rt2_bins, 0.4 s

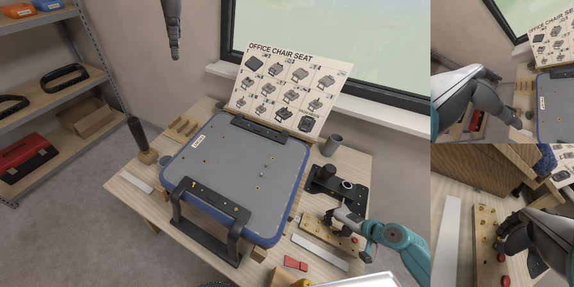R 283 -464 35, 0 0 -100, 98 18 0, 17, tips 15 31 124, 24 63 125, 7 63 125. L 561 14 590, 0 0 -100, -100 0 0, 96, tips 15 12 123, 21 -106 124, 4 -106 125. Base. Camera 120 -11 746, 66 -9 -75, -14 -99 0

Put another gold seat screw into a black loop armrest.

0 128 128 129 128 128 128 237 128 132 128 128 123 128 128 122 128 128 128 128 128 128 128 0 128 128 128 128 128 128 128 128 128 128 128 128
